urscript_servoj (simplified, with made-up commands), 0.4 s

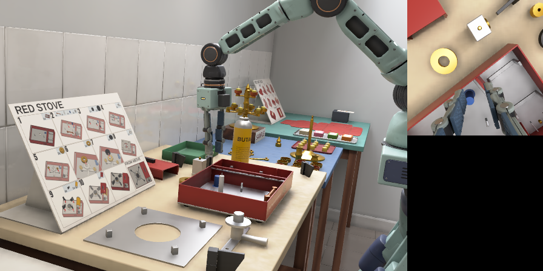R joints -22 44 -18 83 14 60 23, 575 95 943, -7 -2 -100, -38 -93 5, 32. Torso joints 385. Base. Camera 110 1331 1236, 37 -91 -19, -92 -39 8
servoj([-0.3863, 0.7763, -0.3223, 1.4409, 0.2465, 1.0433, 0.3974])
rq_move(196)
set_torso([0.385])
set_base([0.000, 0.000, 0.0000])

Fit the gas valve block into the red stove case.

servoj([-0.3733, 0.8379, -0.4331, 1.3555, 0.3549, 1.0671, 0.8052])
set_base([0.000, 0.000, 0.0001])
